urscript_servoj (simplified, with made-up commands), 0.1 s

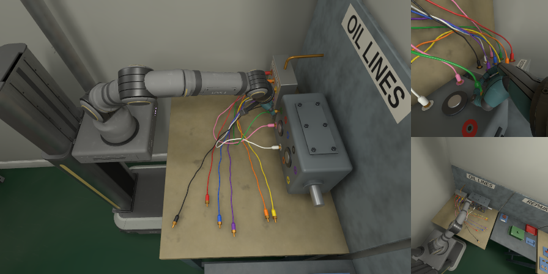R joints 35 47 47 76 -15 43 -105, 634 0 139, 55 -28 -79, -2 94 -34, 3, tips 15 28 90, 16 50 92, 5 38 53. Torso joints 570. Base. Camera 431 -516 810, -5 54 -84, 100 -1 -7
servoj([0.6106, 0.8253, 0.8266, 1.3213, -0.2544, 0.7469, -1.8329])
rq_move(247)
set_thumb([0.015, 0.028, 0.090])
set_index([0.016, 0.050, 0.092])
set_middle([0.005, 0.038, 0.053])
set_torso([0.570])
set_base([0.000, 0.000, 0.0000])

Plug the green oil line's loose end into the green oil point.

servoj([0.5852, 0.8493, 0.8168, 1.2716, -0.2619, 0.7674, -1.8314])
rq_move(254)
set_thumb([0.016, 0.033, 0.088])
set_index([0.016, 0.045, 0.090])
